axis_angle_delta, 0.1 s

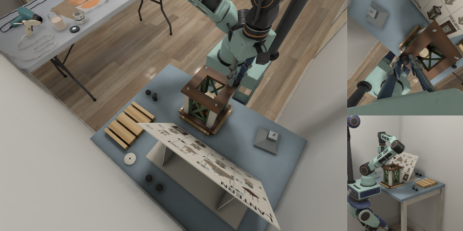R 263 108 222, 1 0 -100, 86 -52 1, 26. Base. Camera 692 203 698, -33 -33 -88, -63 78 -6

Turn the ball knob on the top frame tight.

position: 0.1 -0.2 0.0; rotation: 0.00 0.00 -1.00 18.2; gripper: 0.0
base: 0.0 0.0 0.0
